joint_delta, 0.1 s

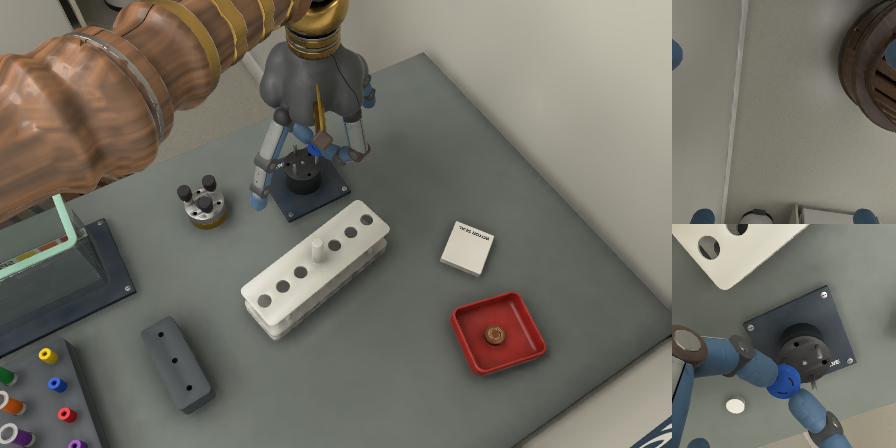R joints 40 101 -99 109 97 -78 -76, 647 -134 106, 1 -1 -100, -81 59 -2, 20, tips 0 -20 163, 116 0 176, 0 19 163, -117 0 177. L joints -103 -66 103 136 82 -115 144, 467 357 110, 0 -1 -100, 0 -100 1, 195, tips 0 110 179, 110 0 179, 0 -110 179, -110 0 179. Torso joints 264. Base. Camera 688 -595 688, -1 50 -86, 100 6 2

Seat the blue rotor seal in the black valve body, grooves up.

R499496497526494504448485t500505496i500500500m500491495r500500500
